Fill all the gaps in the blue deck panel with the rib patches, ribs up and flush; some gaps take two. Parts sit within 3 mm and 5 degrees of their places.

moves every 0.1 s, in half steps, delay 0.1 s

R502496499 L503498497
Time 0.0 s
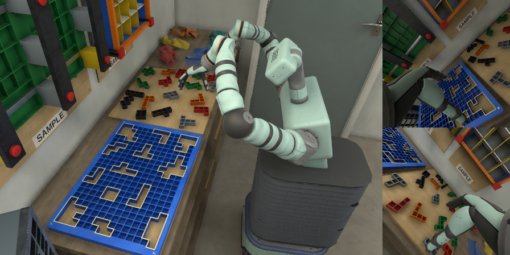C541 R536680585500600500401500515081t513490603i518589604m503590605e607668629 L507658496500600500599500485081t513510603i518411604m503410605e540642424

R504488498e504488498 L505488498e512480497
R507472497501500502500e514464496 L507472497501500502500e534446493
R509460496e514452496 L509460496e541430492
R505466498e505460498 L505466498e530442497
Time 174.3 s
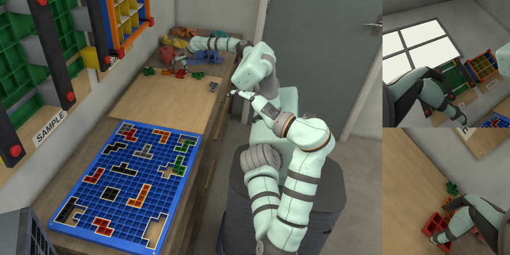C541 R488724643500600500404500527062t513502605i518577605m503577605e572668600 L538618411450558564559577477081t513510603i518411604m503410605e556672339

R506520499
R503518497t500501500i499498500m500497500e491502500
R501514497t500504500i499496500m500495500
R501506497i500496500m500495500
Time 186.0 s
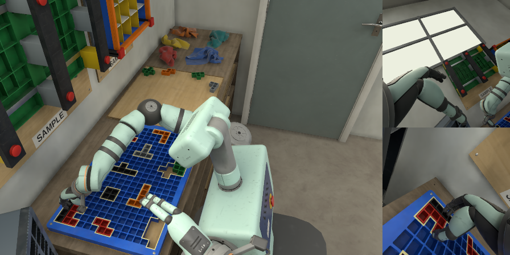C541 R407719404501600503404500527043t513511605i518566605m503567606e471654457 L492618328449558564559577477081t513510603i518411604m503410605e510672256

R559494590t500500499i500498500m500499500e537476582
R559496590499504498500t500507499i500494499m500497499e541478580
R559498590499504498500t500501500i500499500m500499500
R559500590501504497500t500501500i500501500
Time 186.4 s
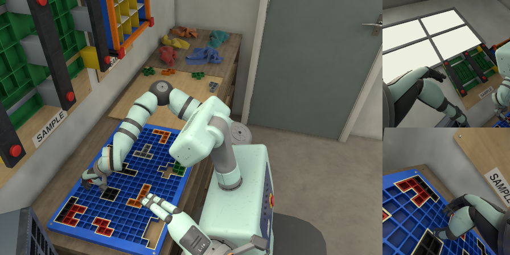C541 R419718423500600502404499529036t513514604i517562605m503564605e480648476 L492618328449558564559577477081t513510603i518411604m503410605e511672256

R559498590502504499500i500503500
R559498590500504500500
R559498592499504498500
R559498592501504497500
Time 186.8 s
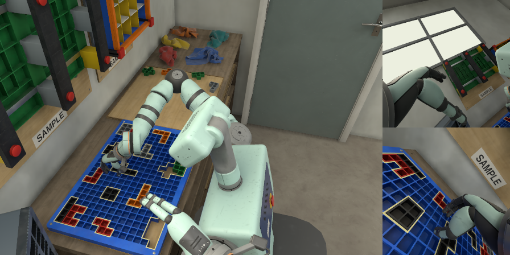C541 R432718443500600502405499532036t513515604i518563605m503564605e494648493 L492618328450558564559577477081t513510603i518411604m503410605e510672256

R559498590502504499500
R556498589500504500500
R559498590499504498500
R559498590499504498500
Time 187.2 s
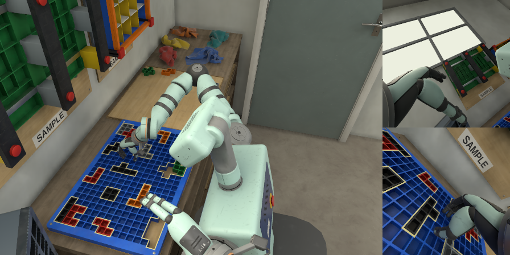C541 R446718465500600501406499535036t513515604i518564605m503564605e519651511 L492618328450558564559577477081t513510603i518411604m503410605e510672256

R558498588500504500500
R558496588500504500500
R558498588
R555498587502504499500
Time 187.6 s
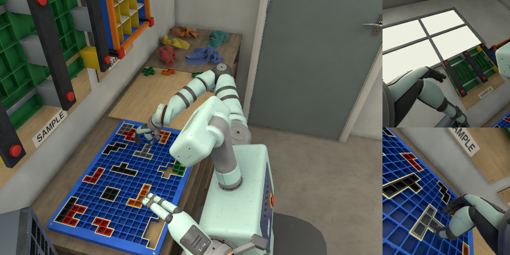C541 R459718484500600501407500537036t513515604i518564605m503564605e545656516 L492618328449558564559577477081t513510603i518411604m503410605e510672256

R555496587502504499500
R557496586500504500500e594524488
R558498588500504500500
R557498586500504500500
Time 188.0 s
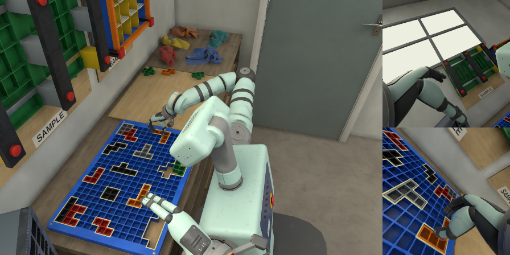C541 R470718501500600501408500539036t513515604i518564605m503564605e562660514 L492618328449558564559577477081t513510603i518411604m503410605e511672256

R558498588
R558496588502504499500
R554496585e545518479
R547496573500504500500e535520484
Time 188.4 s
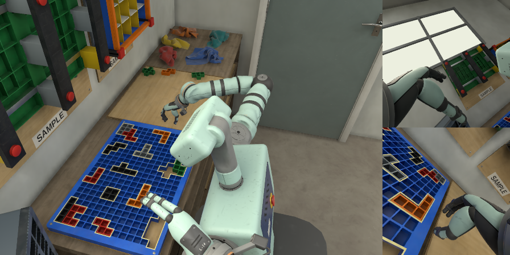C541 R483718521499600500409499542036t513515604i518564605m503564605e578664509 L492618328449558564559577477081t513510603i518411604m503410605e511672256

R538498555
R525498535
R513496518
R505496506
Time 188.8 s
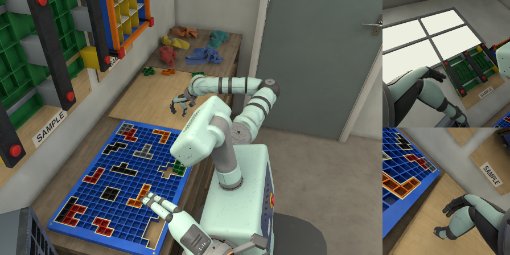C541 R491718534499600500410499543036t513515604i518564605m503564605e583667506 L492618328449558564559577477081t513510603i518411604m503410605e510672256

hold
hold
hold
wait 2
R500496496
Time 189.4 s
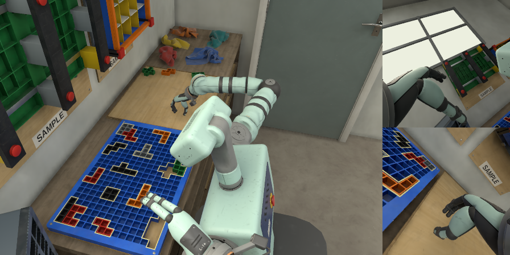C541 R491718535500600500410500544036t513515604i518564605m503564605e583666506 L492618328449558564559577477081t513510603i518411604m503410605e510672256

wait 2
R502498499
hold
B499498500
B498491500
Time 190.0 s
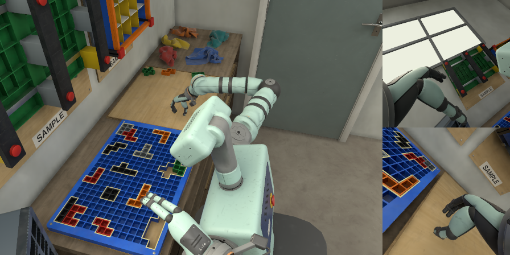C541 R491718534500600500410500544036t513515604i518564605m503564605e583666506 L492618328449558564559577477081t513510603i518411604m503410605e510672256

B495480500
B492470500
B490461500
B488453500
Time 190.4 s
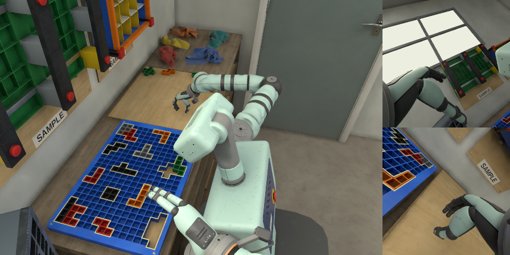C541 R495717541500600501410500544036t513515604i518564605m503564605e588666513 L495619334450558564559577477081t513510603i518411604m503410605e514672263

B486446500
B484442500
B484439500
B484437500
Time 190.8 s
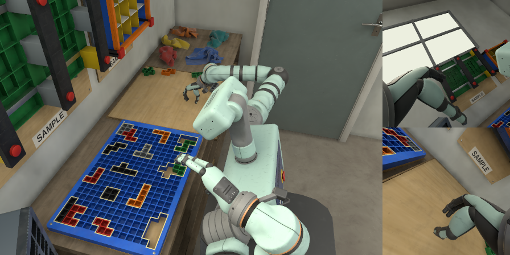C541 R507718562500600500410500544036t513515604i518564605m503564605e599666533 L507618356449558564559577477081t513510603i518411604m503410605e527672284

B483437500
B483439500
B485442500
B487447500
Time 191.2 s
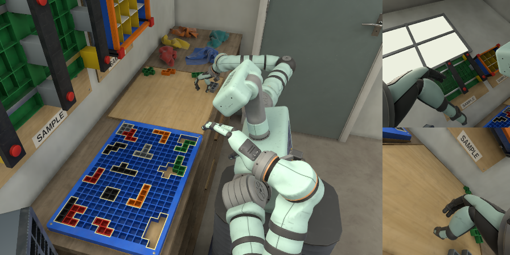C541 R522718587500600500410500544036t513515604i518564605m503564605e614666558 L522618381449558564559577477081t513510603i518411604m503410605e541672309

B488454500
B490463500
B493472500
B495482500
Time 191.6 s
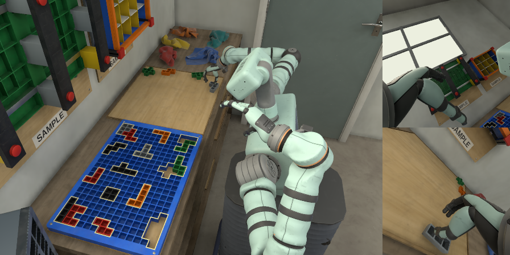C541 R532718606500600500410500544036t513515604i518564605m503564605e624666577 L533618401449558564559577476081t513510603i518411604m503410605e552673327

B498492500
hold
hold
hold
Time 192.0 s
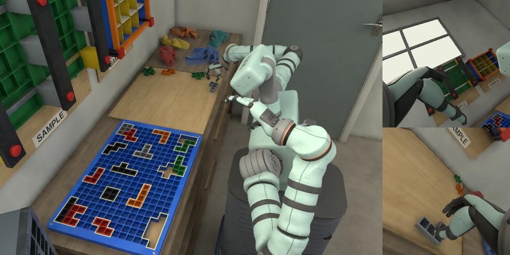C541 R534718610500600500410500544036t513515604i518564605m503564605e627666581 L535618404449558564559577477081t513510603i518411604m503410605e554673332

hold
hold
hold
hold
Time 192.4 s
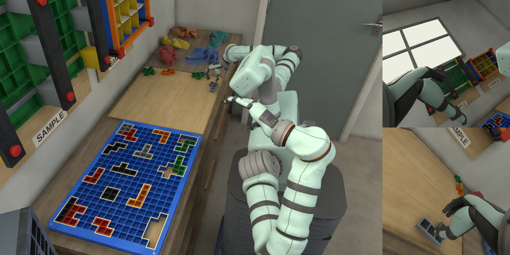C541 R535718610500600500410500544036t513515604i518564605m503564605e627666581 L535618404449558564559577477081t513510603i518411604m503410605e554672332

hold
hold
R511518495
R519538494
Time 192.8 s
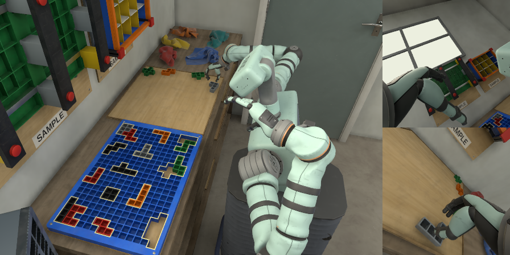C541 R534718610500600500410500544036t513515604i518564605m503564605e627666581 L535618404449558564559577477081t513510603i518411604m503410605e554672332

R515534495
R505524498
R502520499
R502518499t500502500i500498500m500497499
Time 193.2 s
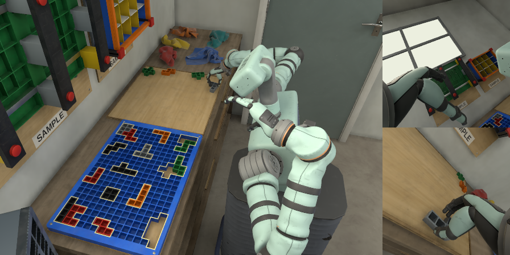C541 R537725609500600500410500543036t513515604i518564605m503564605e628667581 L535618404449558564559577477081t513510603i518411604m503410605e554672332

R502514499t500505500i500496500m500495499
R502508499i500496500m500495500
R502502499t500504500i500496500m500496500
Rt500503500i500496500m500496500
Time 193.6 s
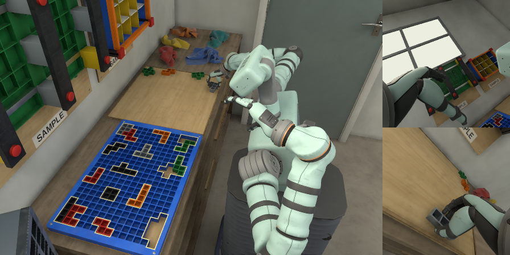C541 R537729609500600500410500544028t513519604i517560605m503559605e627666581 L535618404449558564559577477081t513510603i518411604m503410605e554672332

Rt500503500i500496500m500495500
Rt500503500i500496500
Rt500499500i500496500m500501500
Rt500501500i501500500m500499500
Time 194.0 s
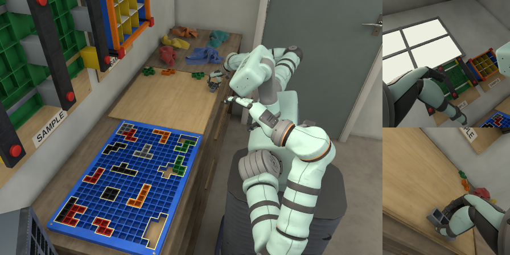C541 R537729609500600500410500544022t513521604i517556605m503555605e627666581 L535618404449558564559577477081t513510603i518411604m503410605e554672332

Rt500507498i500497499m500497499
Rt501514497i500494498m500495499
R502496499t501517495i499491497m501494498
R502488499
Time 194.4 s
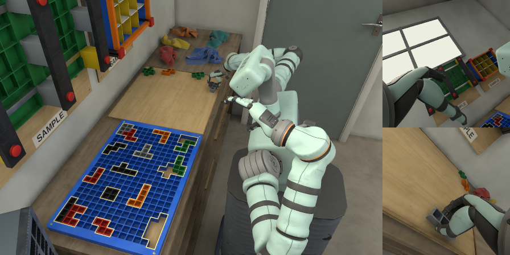C541 R537729609500600500410500544020t513522604i518555605m503555605e627666581 L535618404449558564559577477081t513510603i518411604m503410605e554672332

R502480499i499490498m500493498
R502466499t501515496
R500456496500498500500i500490497
R496458482500492500500
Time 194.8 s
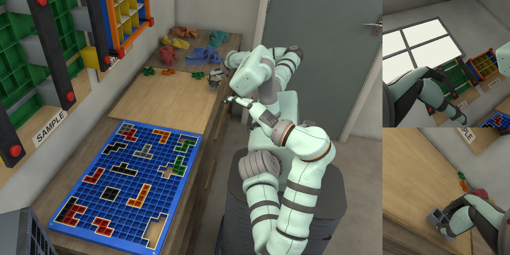C541 R537725609500600500410499544019t513523604i517555605m503555606e628666580 L535618404449558564559577477081t513510603i518411604m503410605e554672332

R491466465500484500500
R485476448500474500500e499508503
R481484434500466500500
R480492428500462500500
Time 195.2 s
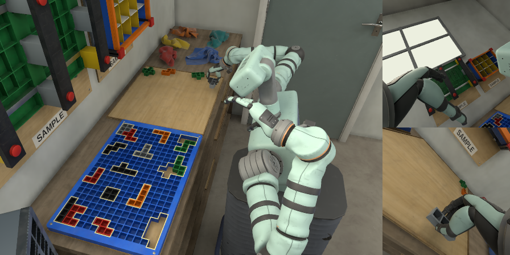C541 R535718602500600500405500532019t513522604i518554605m503554606e628666580 L535618404449558564559577477081t513510603i518411604m503410605e554672332

R480496428499462498500
R478498429497464499500e480502514
R478498427498464501500e476504515
R478496429498464501500e472498515
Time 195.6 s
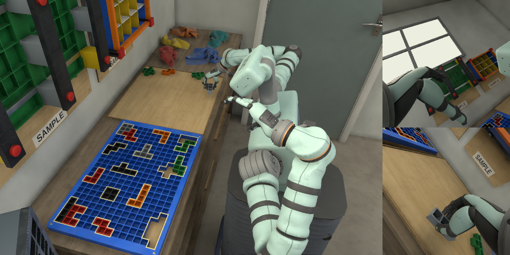C541 R529718586501600500400501504019t513522604i518554605m503554606e625666582 L535618404449558564559577477081t513510603i518411604m503410605e554672332

R480496428498462501500
R480498428500462500500
R478496429500464500500
R478496429498464501500
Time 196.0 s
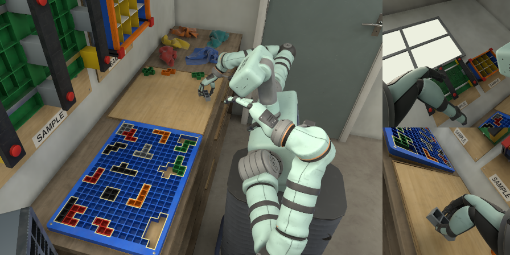C541 R524718570500600500403501476019t513522604i518554605m503554606e618664586 L535618404449558564559577477081t513510603i518411604m503410605e554672332

R480498428498464501500
R480498428500464500500
R478496429498464501500
R478496429498464501500
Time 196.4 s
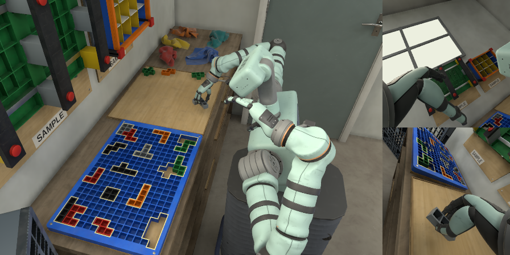C541 R519718554501600501413501450019t513522604i518554605m503554606e606660590 L535618404449558564559577477081t513510603i518411604m503410605e554672332

R480498428498464501500
R481498430500464500500
R479496430500464500500e417472496
R478496429498462501500e414470491
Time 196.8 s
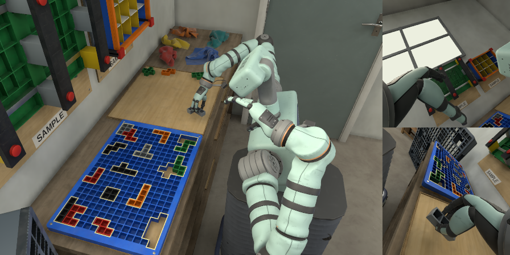C541 R514718539501600500431501428019t513522604i518554605m503554606e590656591 L535618404449558564559577477081t513510603i518411604m503410605e554672332

R480496428498462501500
R480498428498464501500
R481498430498466501500
R484498441498470501500
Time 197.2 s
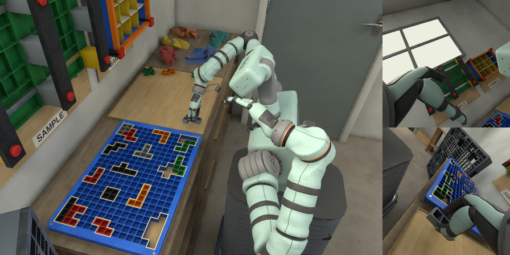C541 R509718523501600500454500411019t513522604i518554605m503554606e570651588 L535618404449558564559577477081t513510603i518411604m503410605e554672332

R488496455498476501500
R493496470501484502500
R497496484501492502500
hold
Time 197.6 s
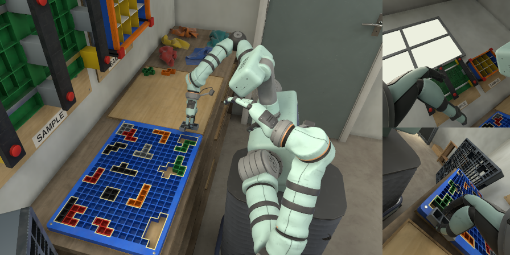C541 R505718512501600500472501404019t513522604i518554605m503554606e557650584 L535618404449558564559577477081t513510603i518411604m503410605e554672332

R502498499498500501500
hold
hold
hold
